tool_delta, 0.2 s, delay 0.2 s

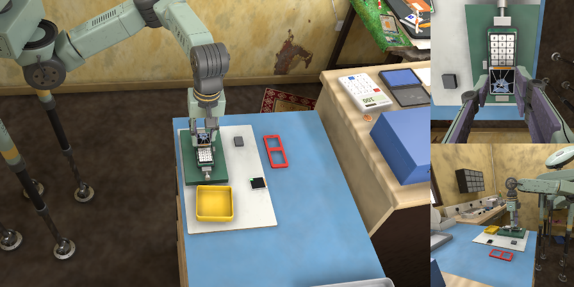R 25 769 649, 0 100 0, -99 0 -14, 35. Camera 853, 6 78 63, 100 -7 0

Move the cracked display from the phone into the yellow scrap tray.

R583493496501500501496
